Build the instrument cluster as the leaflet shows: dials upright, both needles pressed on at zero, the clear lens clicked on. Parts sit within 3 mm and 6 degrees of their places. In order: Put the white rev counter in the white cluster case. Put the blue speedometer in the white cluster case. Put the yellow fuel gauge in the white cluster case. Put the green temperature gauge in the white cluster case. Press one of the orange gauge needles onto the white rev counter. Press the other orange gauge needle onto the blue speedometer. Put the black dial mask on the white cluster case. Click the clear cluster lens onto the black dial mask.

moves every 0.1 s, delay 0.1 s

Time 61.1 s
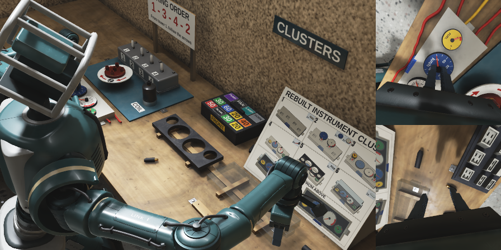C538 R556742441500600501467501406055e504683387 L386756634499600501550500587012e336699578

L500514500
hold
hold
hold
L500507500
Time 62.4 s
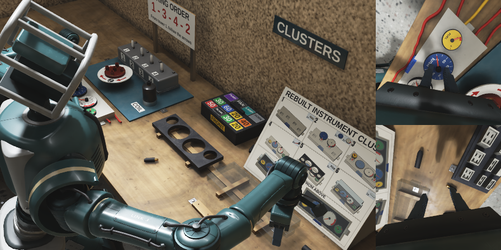C538 R556742441500600500467500406055e504684387 L386755634499600501550500587025e336699578

L516463489499515500509e504498505
L531474478499529500500
L545489470500542500509
L550498465500548500500e515498516
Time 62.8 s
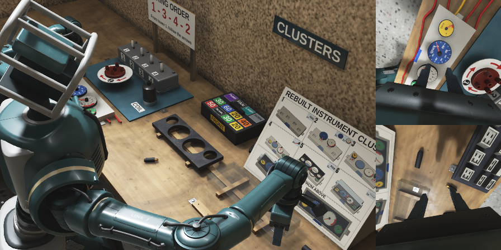C538 R556742441500600500467500406055e504683387 L393741629499600501569500573037e337698580

L551500464499548500508e520500520
L551501464499548500500e525499523
L551501464499548500509
L551501464499548500500
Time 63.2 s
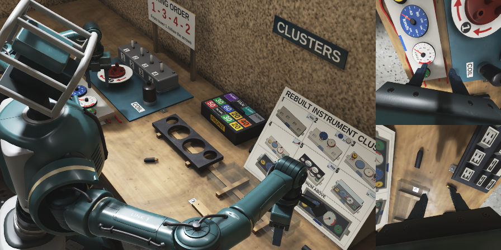C538 R556742441500600500467500406055e504683387 L415741614499600501600501510054e346697589

L551501464499548499509
L551501465499548499500
L551500465499548500508
L551500464499549500500
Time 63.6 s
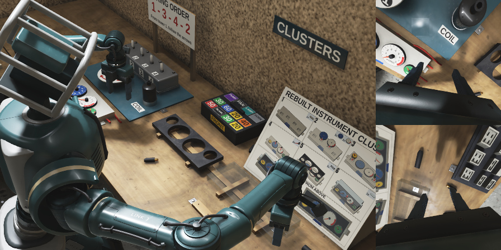C538 R556742441500600500467500406055e504683387 L437741599499600501581501442071e363694600

L551500465499549499509
L551501465499548499500
L551501465499548500509e564495504
L551501465499548500500e563493499
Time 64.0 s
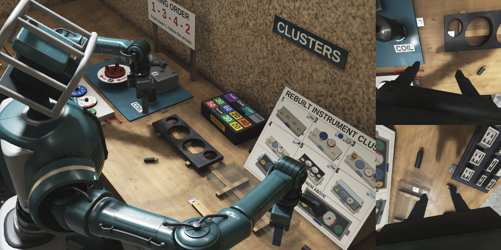C538 R556742441500600500467500406055e504683387 L460741583499600500522501402088e389692607

L551500465499548499508
L551500464499548499500
L550503465499547499505
L542513471500540499500
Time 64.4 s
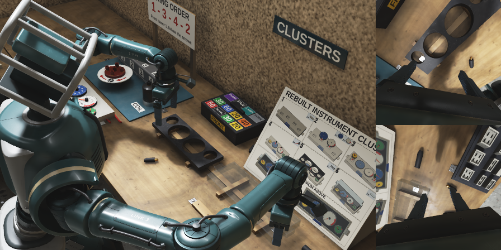C538 R556742441500600500467500406055e504683387 L482742568499600500452499412105e417690604

L531523479500530499500
L516525489500517499500
L506520496
L501512500
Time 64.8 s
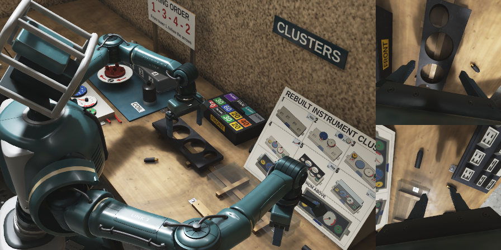C538 R556742441500600500467500406055e504683387 L495749559499600501418499442110e432693598

L500506501499500500500
hold
L499500500500500500500
hold
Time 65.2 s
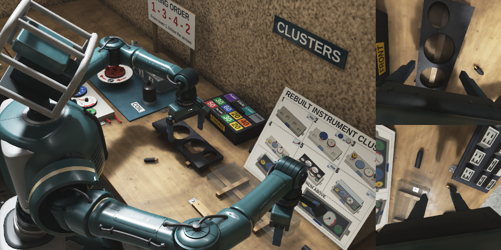C538 R556742441500600500467500406055e504683387 L496753559499600500418499443110e432695598

L500500500
hold
hold
hold
L501508504
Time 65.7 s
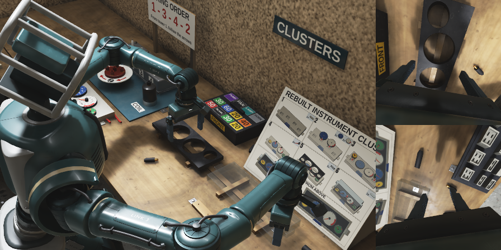C538 R556742441500600500467500406055e504683387 L496753559499600500418499443110e432695598

L502517508500499500500
L501522507
L501520503
L500512501
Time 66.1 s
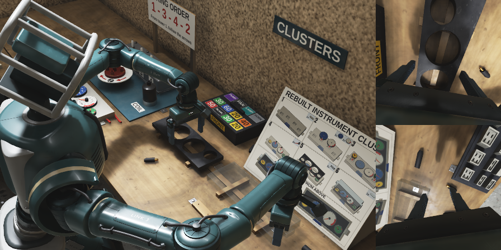C538 R556742441500600500467500406055e504683387 L496759561499600500418499442110e432697598

L500504500
hold
L500500499500500500479
Le500497500
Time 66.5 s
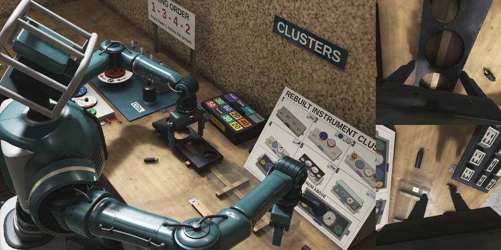C538 R556742441500600500467500406055e504683387 L496762561499600500418499442110e432698598

L500500500
hold
hold
hold
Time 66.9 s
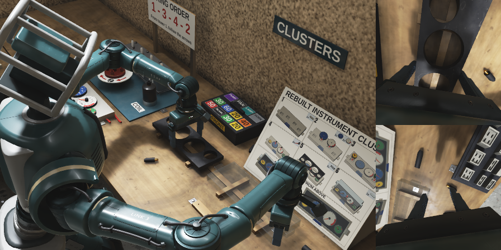C538 R556742441500600500467500406055e504683387 L496762561499600500418499442101e432698598

L500490500
L500478500
L501462500
L499451501500498500500
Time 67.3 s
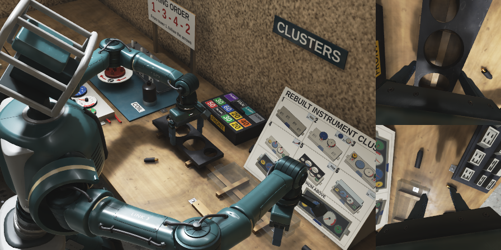C538 R556742441500600500467500406055e504683387 L496757561499600500418499442101e432696598

L491446506500491500500
L480450513500482500500
L467468520500472500500
L459487525501465501500e456493515
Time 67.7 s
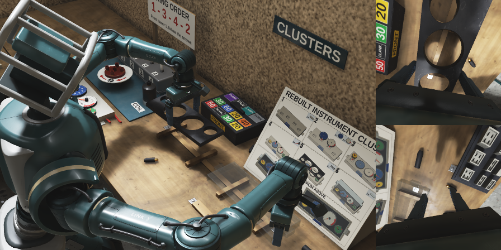C538 R556742441500600500467500406055e504683387 L492736564500600500427500432101e427688600

L455497527500462501500
L455499528500461501500
L455500528500461501500
L456500528501461501500
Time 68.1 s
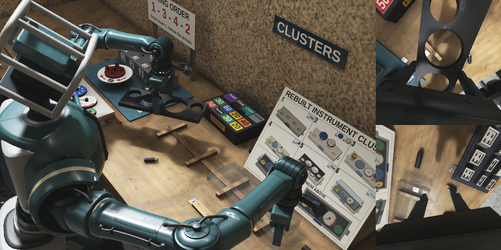C538 R556742441500600500467500406055e504684387 L474733575500600500473500404101e406688606

L456499527501461500500
L456499527501461500500
L455500528500461501500
L456500528500461501500
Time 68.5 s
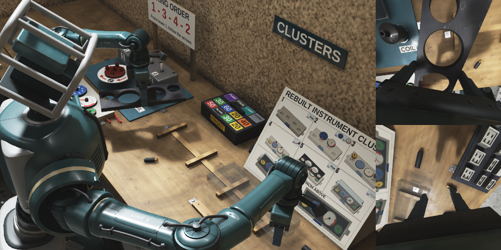C538 R556742441500600501467500406055e504684387 L454733587500600501531501405101e383691606

L456499527500461500500
L456499527501461500500
L456499528501462501500e460509480
L456499528500462501500e464511479
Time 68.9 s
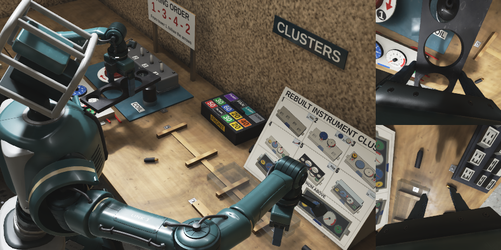C538 R556742441500600501467500406055e504684387 L435732598500600500579500438101e362695599

L456500528500461500500e463505476
L455500527500461500500e466490475
Re500499500 L456499527500461501500e468481474
L457501528501462501500e472480474
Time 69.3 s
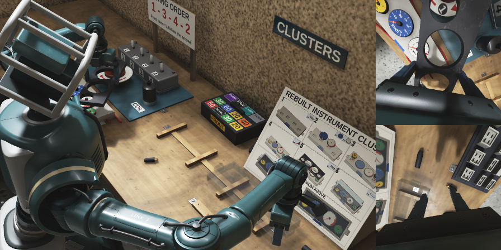C538 R556742441500600501467500406055e504683387 L416732610500600500600500492101e346696589

L458508527501463500500e479483477
L460517525501466500500
L470529518500475500500
L482537511500485500500
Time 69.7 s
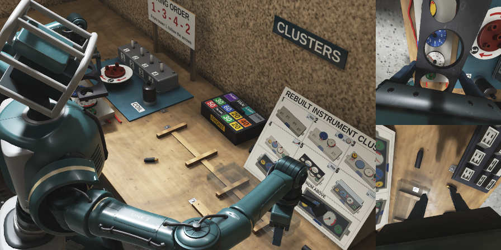C538 R556742441500600501467501406055e504683387 L397736622500600500589500545101e336689579

L493532505500493501500
L498522501e499505500
L500512500e499506500
L501505500e500500500
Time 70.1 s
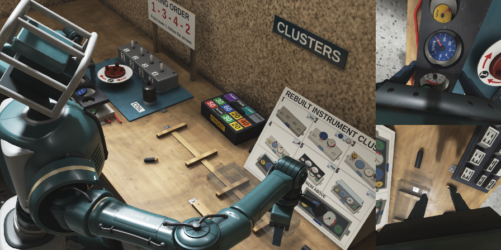C538 R556742441500600500467500406055e504683387 L392749625499600500582501558101e335689577

Le500499500
hold
hold
hold
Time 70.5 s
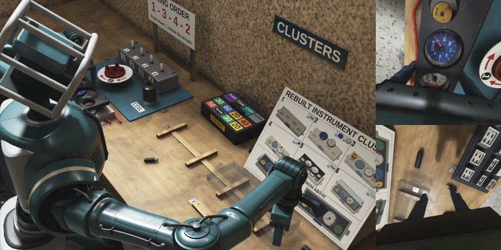C538 R556742441500600500467500406055e504683387 L393751625499600500582501557101e335690577

hold
L500501499501500499500
L500503499501499498500
L500505499501499498500
L500505499
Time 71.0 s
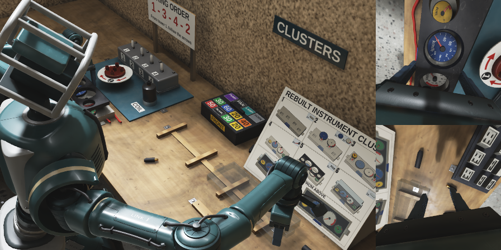C538 R556742441500600500467500406055e504683387 L393751624500600501582499558101e334690576

L500505499500500499500
L500505500
L500505500
L500505500
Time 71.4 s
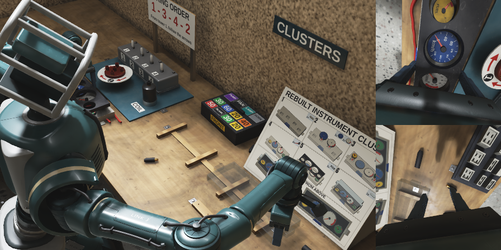C538 R556742441500600500467500406055e504683387 L393754624502600501581498558101e334690576

L500505500
L500505500
L500506500
L500506500
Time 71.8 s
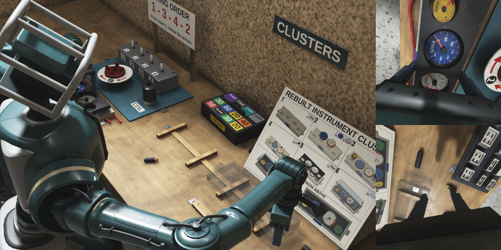C538 R556742441500600500467500406055e504683387 L393756624502600501581498558101e334690576

L500505500
L500505500
hold
L500501500
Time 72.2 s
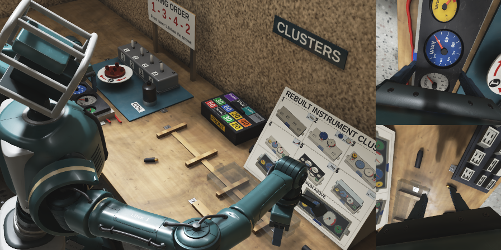C538 R556742441500600500467500406055e504683387 L393758624502600501581498558101e334690577

hold
hold
L501501500500500500510
hold
hold
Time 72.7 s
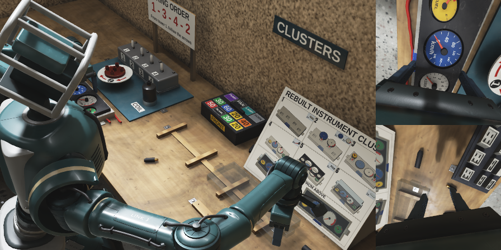C538 R556742441500600500467500406055e504683387 L393759624501600501581498558109e334690577

hold
R502501502500503500500 L500494500
R506504507500509500500 L500484500
R511507513500518500500 L503472497500503500500e499500498
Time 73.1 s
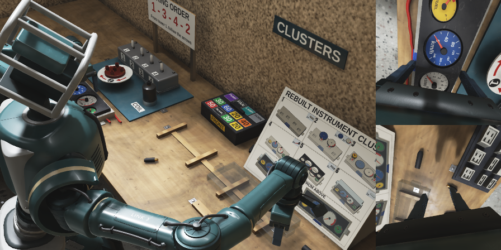C538 R556742442500600500463500407055e504683387 L393757624502600501581498558110e334690577

R517511518500526500500 L509460492500507500500e498500498
R520513521500530500500 L521462482500515500494e503500504
R520513522500531500500 L536476471499525500500e510500513
R516512518500525500500 L546490462499532501492e518500521
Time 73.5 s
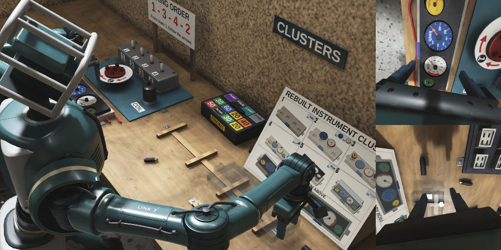C538 R564747450500600500431500427055e508685397 L399742619502600501590498544104e334690577

R510510511500515500500 L550497460499535500500e522502525
R504508504501507500500 L549500459499536500496e530504529
R502504501501503500500 L549501459500536500500
L549501459500535500495
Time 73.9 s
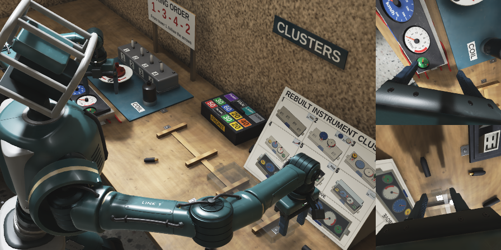C538 R567751454499600501418500443055e511687405 L420741602501600500600499494096e344691587

L549501459499535500500
R500500500 L549501460499535500496
L550500460500535500500
L550500460500535500495
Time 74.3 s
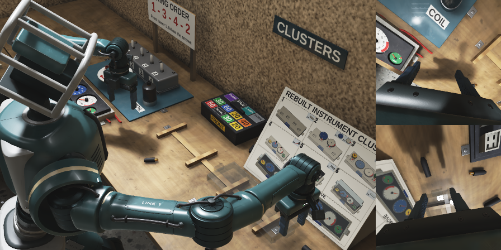C538 R567751454500600501418500443055e511687405 L442741585500600499583499444087e365692601

L550501460499535500500
L549501460499535500496e573503506
L549500460500535499500
L550500460500535499495
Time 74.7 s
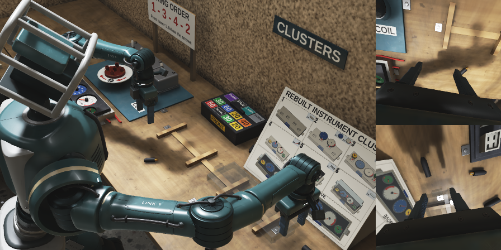C538 R567751454500600501418500443055e511687405 L463742567499600499544500410078e397695607

L550501459499535499500
L550501460499535499496
L550500460500535499500
L550500460500535499495
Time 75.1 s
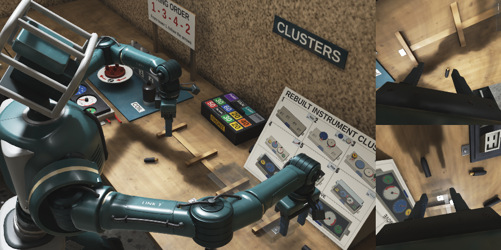C538 R567751454500600501418500443055e511687405 L485742550499600499493499400069e426696601

L550501460500535499500
L551501460499535499496
L551501460499536499500
L547505464500533499497
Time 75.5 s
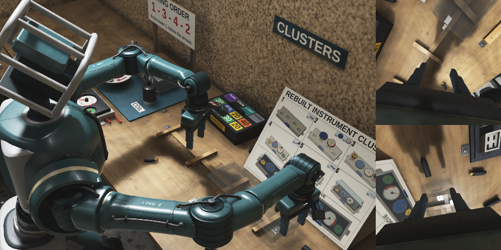C538 R567751454500600501418500443055e511687405 L507742533498600500444499417060e450697585

L541514469500528499500
L529520479499520499500
L514521491
L504516499500502499500
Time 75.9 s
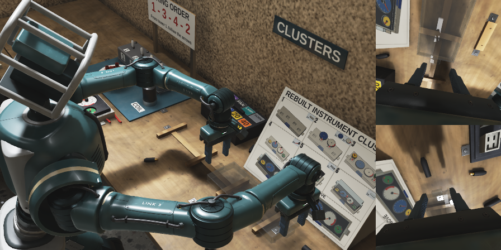C538 R567751454500600501418500443055e511687405 L521748521498600500418499443057e463698568

L501509500
hold
hold
hold
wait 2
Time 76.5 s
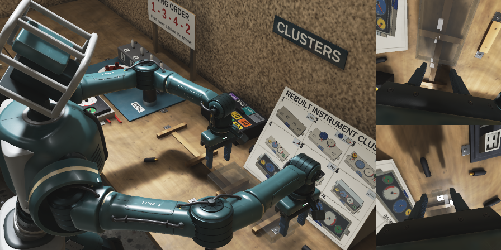C538 R567751454500600501418500443055e511687405 L522751521499600501418500443057e464700567

hold
R500507504 L500505504
R500513508500499500494 L501511508500499500491
R500518508 L502516507
R501519504499499499492 L502517504500499500490
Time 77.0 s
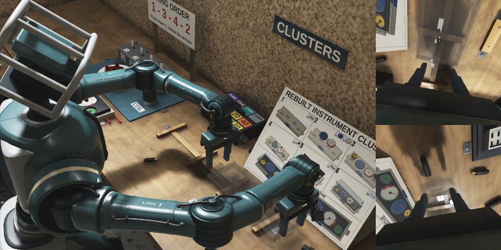C538 R567754456499600501418500443050e511689406 L522753522499600501418500443052e463701568

R501518501 L500515502
R500515501500500500500 L500513501
R499509501 L500508500
hold
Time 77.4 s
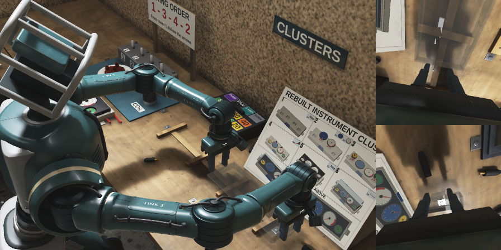C538 R567761457500600500418500442042e512692408 L522760524499600501418499442042e463704568

hold
R500500500500500500475 L500499500500500500475
hold
L500500500
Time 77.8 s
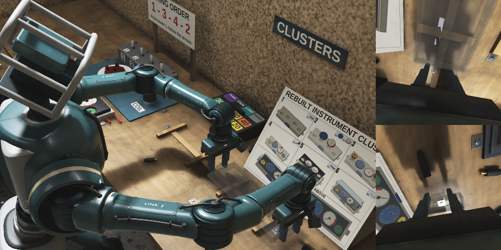C538 R567762457500600500418500442036e512693408 L522761523499600501418499442042e463704568

hold
hold
hold
R500489500 L500490500
R500477500 L500477500
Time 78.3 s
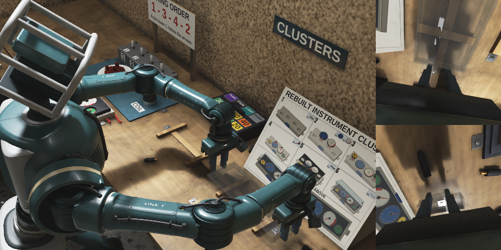C538 R567762457500600500418500442031e512693408 L522760524499600501418499442031e463704568

R500462500 L500462500
R497453500500501500500 L500453502500501500500
R488449505500504500500 L499450511500504500500
R476454511500508500500 L497455523500508500500
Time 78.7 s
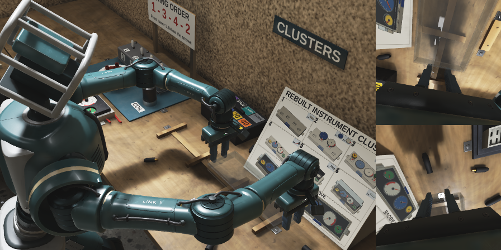C538 R567748457500600500418500443031e511686407 L522746524499600501418500443031e463697569

R459470520500514501500e493480487 L496470538499514500500
R445485527501519501500e494484488 L495485549499519500500
R438495533501521501500 L495495552499521500500
R436499536501521500500 L495499550499521500500
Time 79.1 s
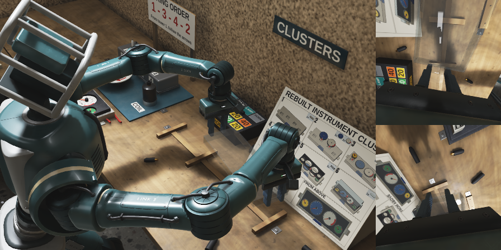C538 R551734464500600499408500461031e509677402 L520733539499600501408499460031e457691577

R435500539502521500500 L496500548499522500500
R435500541502521500500 L497500545499522500500
R437500543502520500500e502486528 L497500541499521500500
R441500542502518501500 L497501536499519501500
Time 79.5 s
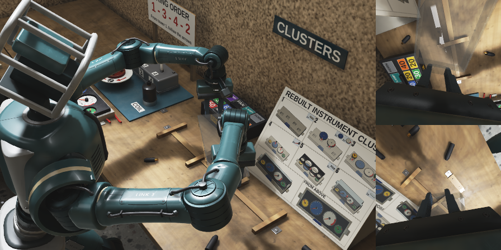C538 R523734479500600499400500493031e509674406 L518732561500600501400500492031e449691586

R454499535502514501500 L497501526499515501500
R469500525502509500500 L499501516499510501500
R485500514 L500500507
R496499507501500500500
